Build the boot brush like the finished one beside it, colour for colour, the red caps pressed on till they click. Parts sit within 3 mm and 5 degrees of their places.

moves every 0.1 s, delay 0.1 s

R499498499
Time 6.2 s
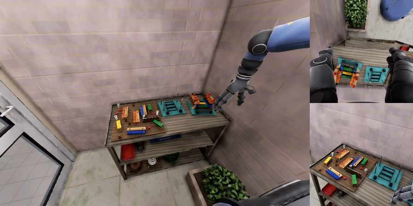C538 R615603380500600500403500476152t500408677i515590678m485590678e662478287 E487537

E490502
E464508
E431516
E404522
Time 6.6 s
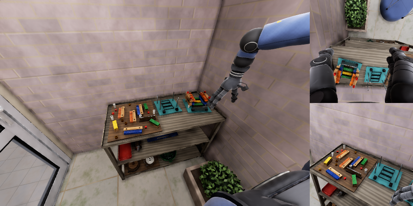C539 R603603388500600500405500469152t500408677i515590678m485590678e657478299 E482538

E394524
E406521
E435515
hold
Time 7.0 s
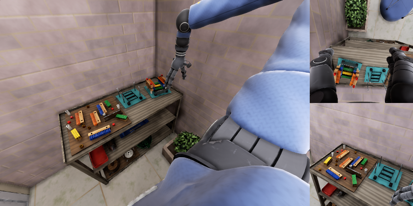C544 R529601417500600500426500433152t500408677i515590678m485590678e615476357 E459543

hold
hold
hold
hold
hold
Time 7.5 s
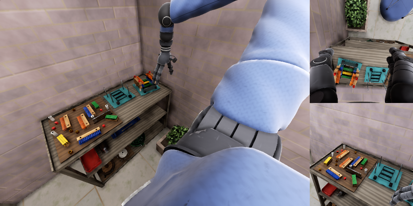C545 R514600419500600500431500427152t500408677i515590678m485590678e604475366 E454544

hold
B502504505
B507512516
B513522530
B518532542
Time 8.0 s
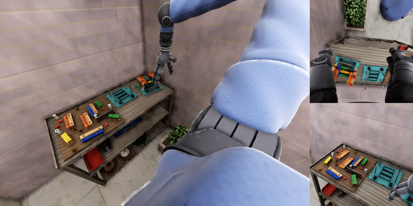C545 R513600419499600500431499427152t500408677i515590678m485590678e605475366 E454544

B522541553
B526548563
B529554570
B530557574
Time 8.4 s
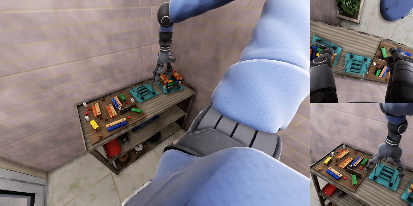C545 R513600419500600500431500427152t500408677i515590678m485590678e603475366 E454544

B531560577
B530559577
B529556574
B527550567
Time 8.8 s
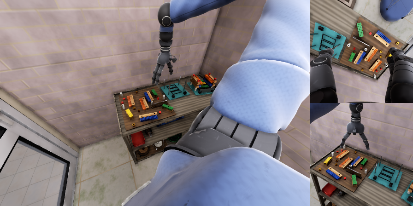C545 R514600419500600500431500427152t500408677i515590678m485590678e605475366 E454544

B524544558
B520537548
B515527535
B510517522
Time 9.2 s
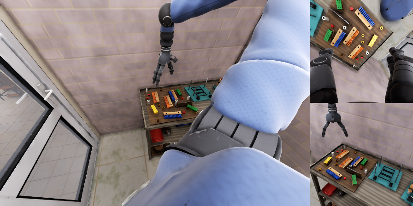C545 R515600419500600500431500427152t500408677i515590678m485590678e610475365 E454544

B504507509
hold
hold
hold
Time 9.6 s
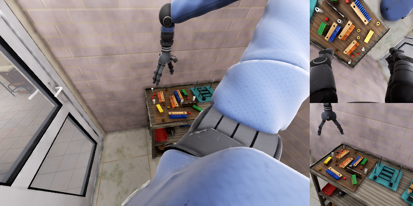C545 R515600419500600500431500427152t500408677i515590678m485590678e605476366 E454544

hold
hold
hold
hold
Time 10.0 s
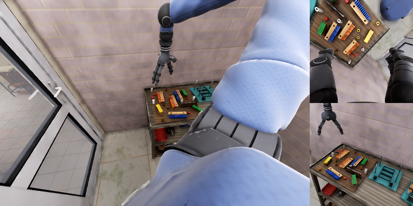C545 R514600419500600500431500427152t500408677i515590678m485590678e604475366 E454544

hold
hold
R500499498t500501500i500499500m500499500
R504505499500501500500t500509500i500491500m500491500
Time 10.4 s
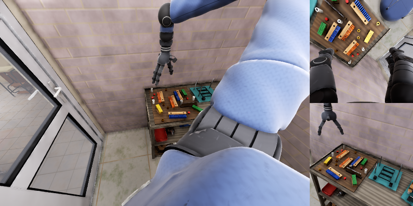C545 R514600419500600500431500427152t500408677i515590678m485590678e604475366 E454544

R511512501500502500500t500512500i500488500m500488500
R521524503500504500500t500511500i500489500m500489500
R529534504500506500500t500509499i500490499m500490499
R534542505500508500500t500507500i500489500m500489500
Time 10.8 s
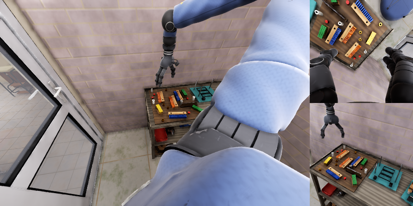C545 R523610421499600500427499431132t500422677i515576678m485576678e610483368 E454544

R537546505501510500500t500506500i500489500m500489500
R538547505501511499500t500506500i500488500m500488500e520530503
R538548505500512499500t500507500i500489500m500489500e517527503
R538547506500512499500t500507500i500489500m500489500
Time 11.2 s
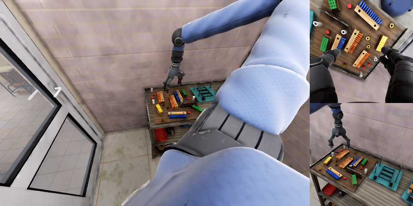C545 R538631424499600499417499444110t500430677i515562678m485562678e619495369 E454544

R539548506501512499500t500508500i500489500m500489500
R538546506501511499500t500508500i500488500m500488500
R536544505501509500500t500509500i500488500m500488500
R531537505501507500500t500509500i500488500m500488500
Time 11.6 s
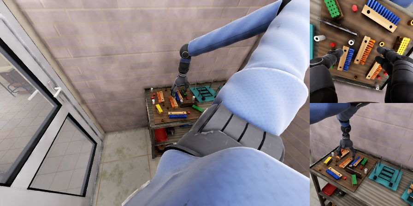C545 R553649427500600499410499456090t500438677i515551678m485551678e623503369 E454544

R524529503501505500500t500509500i500488500m500488500
R517518502501503499500t500509500i500488500m500488500
R510510500501502499500t500510500i500488500m500488500
R505504499t500511500i500487500m500487500
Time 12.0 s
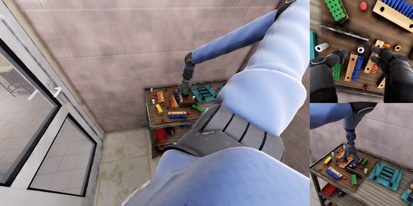C545 R562661429500600500407500462066t500449677i515537678m485537678e626508369 E454544

Rt500512500i500488500m500488500
Rt500512500i500494500m500494500
Rt500513500i500496500m500496500
Rt500513500
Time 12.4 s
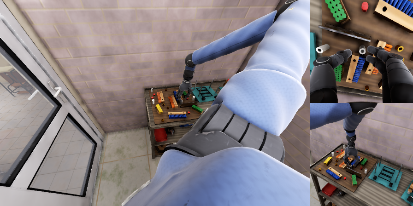C545 R563662429500600500407500463040t500462677i515525678m485525678e626508370 E454544

Rt500502499i500497499m500497499
Rt500507498i500493498m500493498
Rt500502499i500499499m500499499
Rt500509498i500496499m500496499
